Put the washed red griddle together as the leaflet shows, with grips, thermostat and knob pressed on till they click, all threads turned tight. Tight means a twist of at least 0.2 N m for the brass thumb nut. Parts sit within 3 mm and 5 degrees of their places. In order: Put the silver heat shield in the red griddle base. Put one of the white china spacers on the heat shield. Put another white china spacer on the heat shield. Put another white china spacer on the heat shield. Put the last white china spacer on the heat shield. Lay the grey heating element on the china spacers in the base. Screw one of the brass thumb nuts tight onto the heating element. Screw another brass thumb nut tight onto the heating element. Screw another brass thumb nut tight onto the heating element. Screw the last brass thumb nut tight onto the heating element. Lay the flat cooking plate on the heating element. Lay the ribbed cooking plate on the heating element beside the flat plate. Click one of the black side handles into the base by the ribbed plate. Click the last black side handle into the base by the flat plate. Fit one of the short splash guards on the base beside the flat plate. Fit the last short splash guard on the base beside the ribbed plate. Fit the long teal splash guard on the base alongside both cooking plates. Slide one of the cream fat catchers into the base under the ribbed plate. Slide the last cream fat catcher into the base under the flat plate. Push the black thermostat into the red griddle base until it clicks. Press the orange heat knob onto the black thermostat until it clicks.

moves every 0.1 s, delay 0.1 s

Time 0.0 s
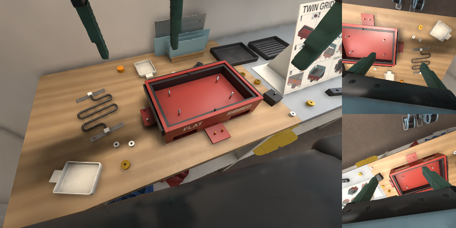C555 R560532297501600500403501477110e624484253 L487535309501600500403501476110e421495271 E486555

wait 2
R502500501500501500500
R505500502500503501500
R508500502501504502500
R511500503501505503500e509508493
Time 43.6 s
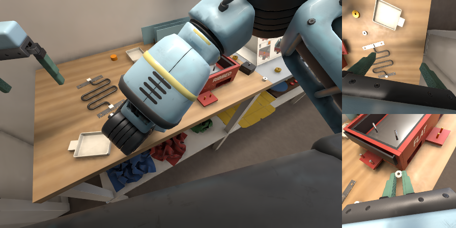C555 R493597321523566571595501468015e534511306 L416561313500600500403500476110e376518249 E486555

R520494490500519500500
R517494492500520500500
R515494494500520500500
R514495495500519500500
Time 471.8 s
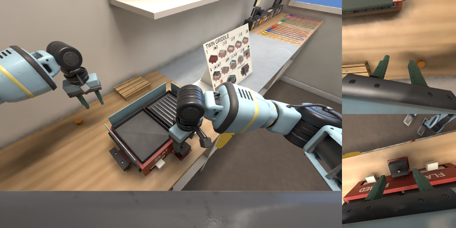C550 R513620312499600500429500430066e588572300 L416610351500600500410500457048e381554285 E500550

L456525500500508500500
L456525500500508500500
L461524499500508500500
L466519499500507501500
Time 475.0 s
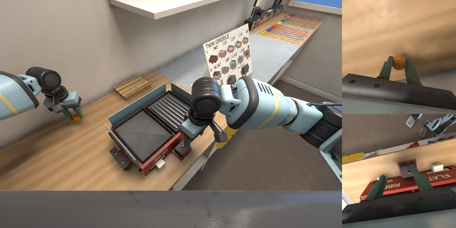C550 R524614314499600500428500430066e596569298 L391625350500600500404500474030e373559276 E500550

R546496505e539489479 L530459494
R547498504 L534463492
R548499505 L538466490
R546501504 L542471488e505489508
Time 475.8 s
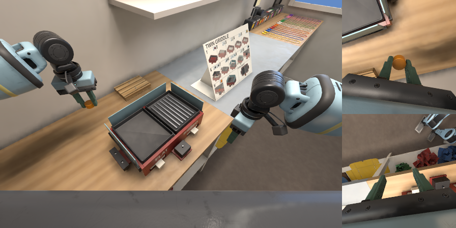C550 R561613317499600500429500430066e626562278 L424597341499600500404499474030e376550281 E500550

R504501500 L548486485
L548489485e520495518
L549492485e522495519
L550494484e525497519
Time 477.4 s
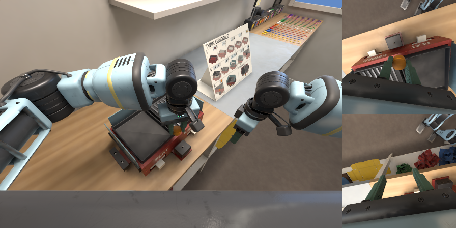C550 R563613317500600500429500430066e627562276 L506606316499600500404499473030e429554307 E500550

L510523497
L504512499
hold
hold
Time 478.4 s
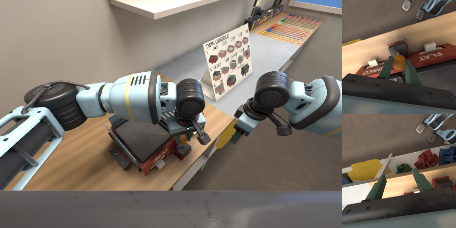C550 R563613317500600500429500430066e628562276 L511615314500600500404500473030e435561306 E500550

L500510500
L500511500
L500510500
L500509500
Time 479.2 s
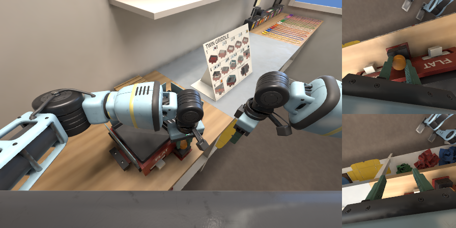C550 R563613317500600500429500430066e628562276 L511624313500600499404499473030e435565305 E500550

Le500498500
L500501500
hold
hold
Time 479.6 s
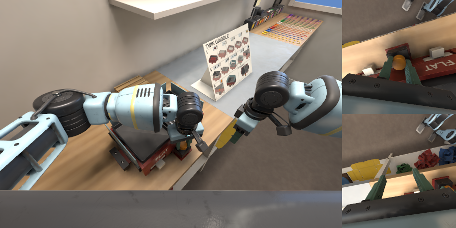C550 R563613317500600500429500430066e628562276 L511626313500600500404499473030e435565305 E500550

hold
L500503500
L500507500
L500508500
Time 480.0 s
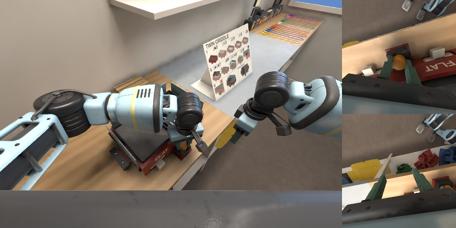C550 R563613317500600500429500430066e628562276 L511627313500600499404499473030e436566305 E500550

L500509500
L500512500
L499513500
hold
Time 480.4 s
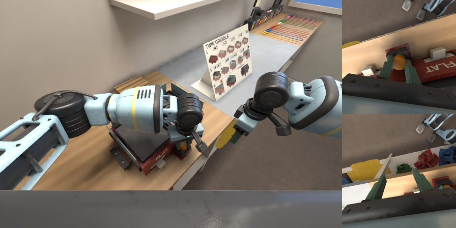C550 R563613318500600500429500430066e628562276 L512627314500600500404500473030e436566306 E500550

hold
L500508500
L500504500
L500501500
L500499500
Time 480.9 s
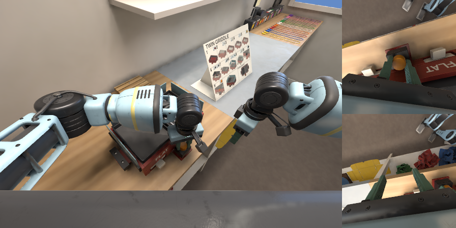C550 R563613317500600500429500430066e628562276 L512627313500600500404500473030e436566305 E500550

hold
hold
hold
hold
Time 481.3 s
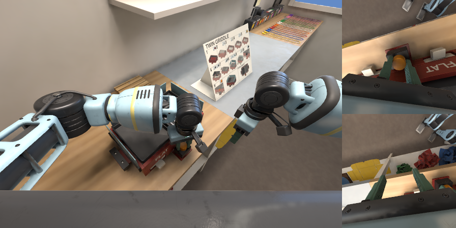C550 R563613317500600500429500430066e628562276 L511627313500600500404500473030e435566305 E500550

L500499500500500501514
hold
hold
hold
L499498500
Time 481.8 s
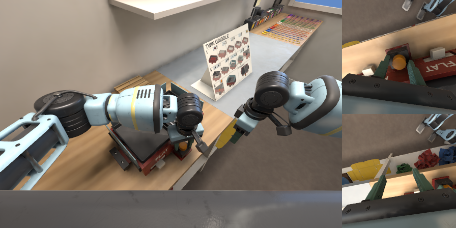C550 R563613317500600500429500430066e628562276 L511626313500600500404499473044e436566305 E500550

L499486500
L499473500
L498463500
L495459502e495477505
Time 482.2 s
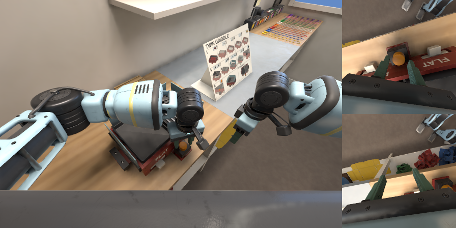C550 R563613317500600500429500430066e628562276 L511620313499600500404499473044e435563306 E500550

L488457505e488474504
L480457508
L472461512
L467467515
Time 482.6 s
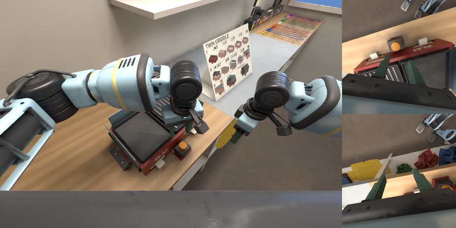C550 R563613317500600500429500430066e627562276 L506601315500600500404500473044e430553307 E500550

L463472518
L460477520
L459481521
L458482521e468482490
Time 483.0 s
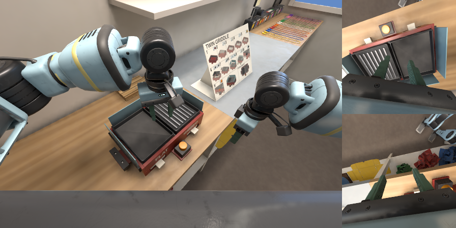C550 R563613317500600500429500430066e628562276 L490588323500600500404500473044e417547305 E500550

L460483519e470477489
L462484517e473483489
L469487513
L478490508
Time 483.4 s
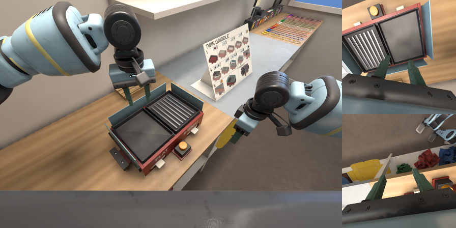C550 R563613317500600500429500430066e628562276 L472581331500600500404500473044e403539300 E500550

L488494504
hold
hold
hold
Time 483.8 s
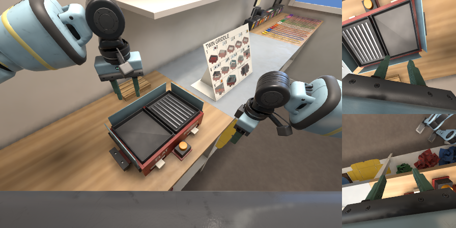C550 R563613317500600500429500430066e628562275 L466578333500600500404500473044e400538298 E500550

hold
hold
L500500499
hold
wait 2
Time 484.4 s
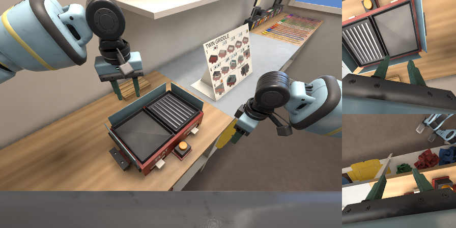C550 R563613317500600500429500430066e628562275 L466578333499600500404499473044e400538298 E500550

hold
hold
hold
hold
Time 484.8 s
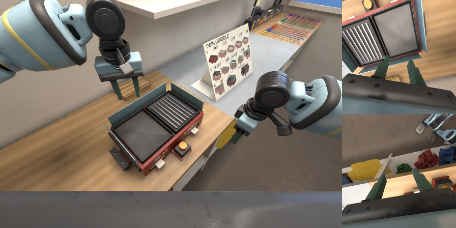C550 R563613317500600500429500430066e628562275 L466578333499600500404499473044e400538298 E500550

hold
hold
hold
hold
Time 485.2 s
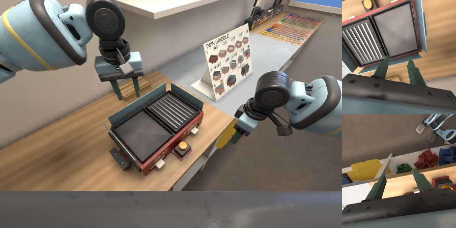C550 R563613317500600500429500430066e628562275 L466578333499600500404499473044e400538298 E500550

done
